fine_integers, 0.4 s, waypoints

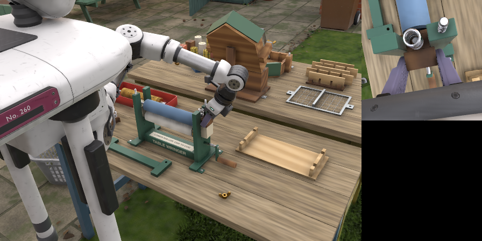R 692 -90 967, 2 50 -87, 100 -5 0, 43. Base. Camera -217 -623 1636, 69 49 -53, 55 -83 -6
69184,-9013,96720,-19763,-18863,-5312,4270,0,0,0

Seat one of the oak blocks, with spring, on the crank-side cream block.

69187,-9007,96721,-19766,-18880,-5268,6370,1,3,-2
